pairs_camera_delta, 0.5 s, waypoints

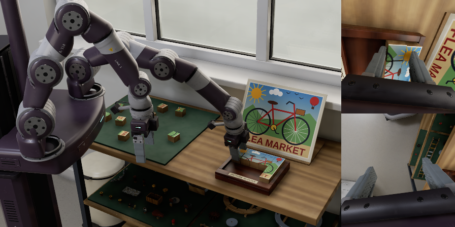R -78 112 1555, 6 88 48, 21 -48 85, 94. L 254 143 1861, 21 71 67, 51 -66 55, 48. Base. Camera 1085, -6 -88 -48

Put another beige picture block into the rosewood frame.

R: position x=+0 y=+0 z=+0 | L: position x=-47 y=-35 z=+11 rotation rx=-8.7 ry=-5.9 rz=+1.9 grip=+8 | base forward=-1 left=+0 turn_left=+0.0
